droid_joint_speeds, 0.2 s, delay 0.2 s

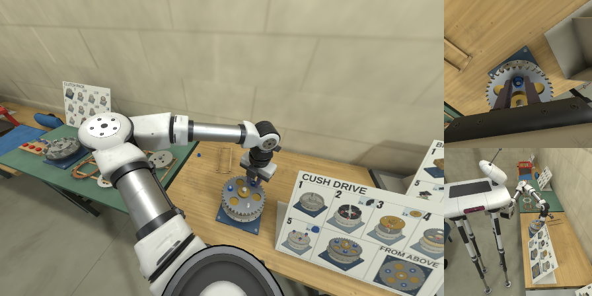R joints -49 109 87 131 74 80 -42, 580 -113 989, 0 0 -100, -63 -77 0, 26. Torso joints 670. Base. Camera 253 1 1467, 73 1 -68, 1 -100 0

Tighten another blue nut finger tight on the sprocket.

[-0.01, -0.06, -0.02, 0.00, 0.03, 0.04, -2.12, 0.76, 0.002, 0.000, 0.000, 0.00]
